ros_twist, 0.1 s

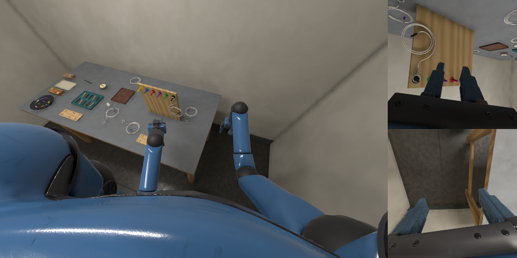R 554 -120 182, 0 0 -100, 0 100 0, 94. L 508 326 235, 80 34 -49, -35 93 9, 32. Base. Camera 96 14 894, 52 11 -85, 20 -98 0

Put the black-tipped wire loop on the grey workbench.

right_twist: {linear: {x: 0.000, y: 0.000, z: 0.000}, angular: {x: 0.00, y: 0.00, z: 0.00}}
right_gripper: {position: 0.094}
left_twist: {linear: {x: 0.000, y: 0.000, z: 0.000}, angular: {x: 0.00, y: 0.00, z: 0.00}}
left_gripper: {position: 0.032}
cmd_vel: {linear: {x: -0.065, y: 0.214}, angular: {z: -0.40}}
